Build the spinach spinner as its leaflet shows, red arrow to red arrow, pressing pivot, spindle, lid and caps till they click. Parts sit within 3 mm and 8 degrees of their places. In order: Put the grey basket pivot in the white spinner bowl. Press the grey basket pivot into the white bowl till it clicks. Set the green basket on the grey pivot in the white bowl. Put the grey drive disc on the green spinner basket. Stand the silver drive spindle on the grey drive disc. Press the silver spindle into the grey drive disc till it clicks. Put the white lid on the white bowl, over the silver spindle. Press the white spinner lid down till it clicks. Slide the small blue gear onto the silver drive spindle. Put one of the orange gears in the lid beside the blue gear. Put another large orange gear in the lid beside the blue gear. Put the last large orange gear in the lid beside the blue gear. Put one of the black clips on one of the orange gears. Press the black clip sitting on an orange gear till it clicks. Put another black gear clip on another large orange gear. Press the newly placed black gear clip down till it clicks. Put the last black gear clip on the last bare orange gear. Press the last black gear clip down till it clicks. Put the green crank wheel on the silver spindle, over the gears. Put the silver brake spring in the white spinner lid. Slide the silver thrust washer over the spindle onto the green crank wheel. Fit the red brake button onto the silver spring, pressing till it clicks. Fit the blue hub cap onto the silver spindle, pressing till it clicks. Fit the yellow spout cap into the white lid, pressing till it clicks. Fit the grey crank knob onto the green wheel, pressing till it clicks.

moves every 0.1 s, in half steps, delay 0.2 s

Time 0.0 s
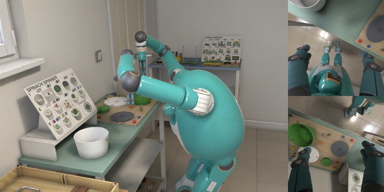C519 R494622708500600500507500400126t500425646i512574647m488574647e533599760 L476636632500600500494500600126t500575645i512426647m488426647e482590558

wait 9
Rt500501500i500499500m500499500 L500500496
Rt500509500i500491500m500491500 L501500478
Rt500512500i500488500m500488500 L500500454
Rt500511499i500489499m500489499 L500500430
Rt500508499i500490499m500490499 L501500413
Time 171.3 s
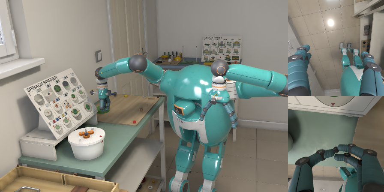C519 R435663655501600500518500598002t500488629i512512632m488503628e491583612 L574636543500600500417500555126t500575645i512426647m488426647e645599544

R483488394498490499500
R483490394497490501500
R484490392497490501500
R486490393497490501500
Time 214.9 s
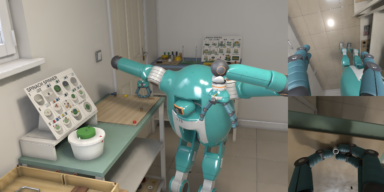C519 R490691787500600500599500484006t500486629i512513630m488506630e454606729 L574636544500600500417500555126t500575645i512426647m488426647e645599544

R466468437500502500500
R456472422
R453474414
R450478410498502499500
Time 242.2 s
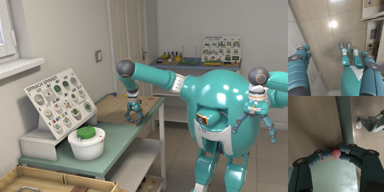C519 R476691672499600500587501451014t500483629i512514630m488515631e474588612 L600636508500600500416500555126t500575645i512426647m488426647e671599509

R473446462
R461444444
R451446428
R445450421
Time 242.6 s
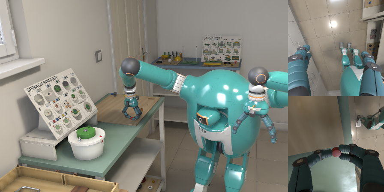C519 R472681665500600500587500451014t500483629i512514630m488515631e480584605 L600636508500600500416500555126t500575645i512426647m488426647e671599509

R442454418497500501500
R443456416
R443458416
R443460416
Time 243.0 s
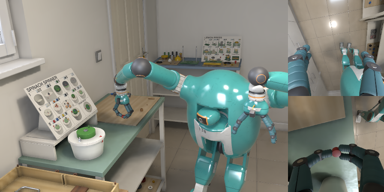C519 R461670648500600500587500451014t500483629i512514630m488515631e493583590 L600636508500600500416500555126t500575645i512426647m488426647e671599509

R444462414e531500479
R445462412
R445464412
R443470412499500502500
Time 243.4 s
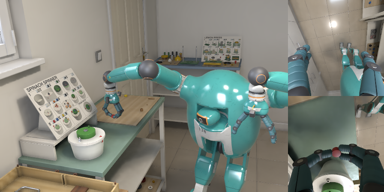C519 R449661629501600501587500451014t500483629i512514630m488515631e502584583 L600636508500600500416500555126t500575645i512426647m488426647e671599509

R443474412
R444478410497500501500
R444482410
R442488407497500501500
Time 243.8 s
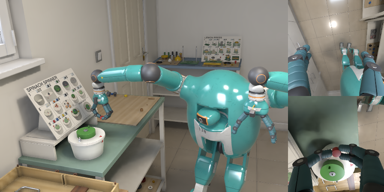C519 R437654610501600501587500451014t500483629i512514630m488515631e504587580 L600636508500600500416500555126t500575645i512426647m488426647e671599509

R442494407m500494496
R444502408e463524514
R445508411
R452514424497500503500
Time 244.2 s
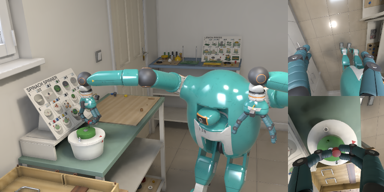C519 R425652589501600501587500451014t500483629i512514630m488515631e499593580 L600636508500600500416500555126t500575645i512426647m488426647e671599509

R464522443
R477516464
R489508484
hold
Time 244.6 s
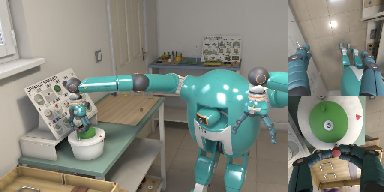C519 R416656574500600501587500451014t500483629i512514630m488515630e490599584 L600636508500600500416500555126t500575645i512426647m488426647e671599509

hold
R501510503
R501520503
R499522502t500504499m500493496
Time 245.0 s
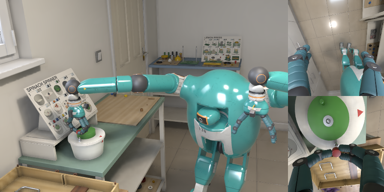C519 R415656573500600500587500451014t500483629i512514630m488515630e488601585 L600636508500600500416500555126t500575645i512426647m488426647e671599509

R500516500
R500512500
R500512500
R499514502
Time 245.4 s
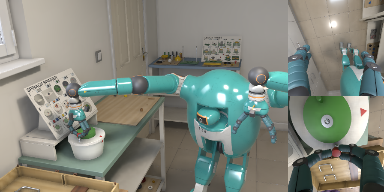C519 R415660574500600500587500451014t500483629i512514630m488514630e489602584 L600636508500600500416500555126t500575645i512426647m488426647e671599509

R499514502
R500508500
hold
hold
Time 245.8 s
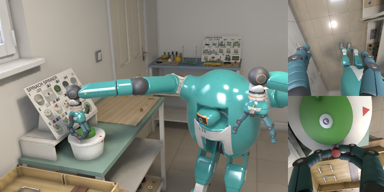C519 R415663574500600500587500451014t500483629i512513630m488514630e489604584 L600636508500600500416500555126t500575645i512426647m488426647e671599509

hold
R500502500t500510496i500492496m500490495
R500506500t500515491i500487492m500486491
R499510502t500516490i500486492m500485490
R499516502t500517490i500485492m500484490
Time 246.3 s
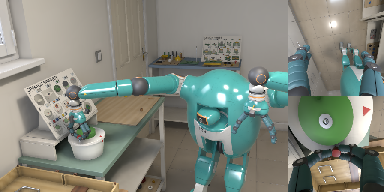C519 R415664574500600500587500451014t500483629i512513630m488514630e489604584 L600636508500600500416500555126t500575645i512426647m488426647e671599509

R499522502t500515492
R500526500t500514495m500483490
R500524500
R498516499i500489495m500485493
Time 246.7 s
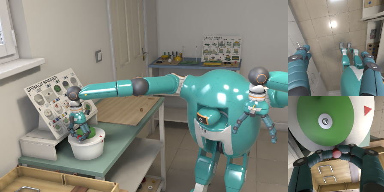C519 R415665574499600500587500451011t500485627i512512629m488514630e489605584 L600636508500600500416500555126t500575645i512426647m488426647e671599509

R498508499
R498498499
R498494499t500516492i500490496
R500490500
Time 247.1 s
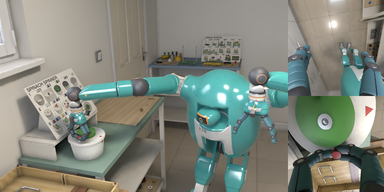C519 R415665574500600500587500451010t500484628i512510628m488513628e489605583 L600636508500600500416500555126t500575645i512426647m488426647e671599509

hold
R501494498t500513492m500485491
Rt500515491i500488492m500484490
hold
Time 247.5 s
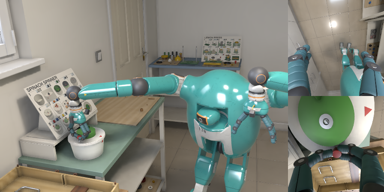C519 R415664574500600500587500451011t500485629i512511630m488514630e489604583 L599636508500600500416500555126t500575645i512426647m488426647e671599509

hold
R501500498
R501504498t500511494i500490495m500487493
Rt500504498i500496498m500495498
Rt500499500i500501500m500501500
Rt500498500i500502500m500502500
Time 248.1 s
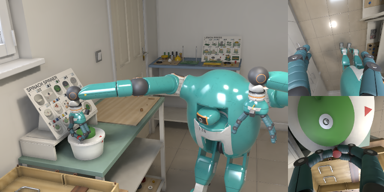C519 R415664574500600500587500451011t500485629i512511630m488514630e489604583 L600636508500600500416500555126t500575645i512426647m488426647e671599509

Rt500498500i500503500m500503500
Rt500497500i500503500m500504500
Ri500503500
hold
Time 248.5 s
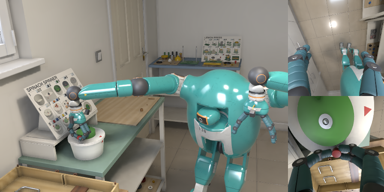C519 R415664574500600500587500451016t500482630i512514630m488516630e489604583 L600636508500600500416500555126t500575645i512426647m488426647e671599509

Ri500503500m500499500
Rm500499500
hold
Rt500501500
hold
R499496502t500498500i500503500m500503500
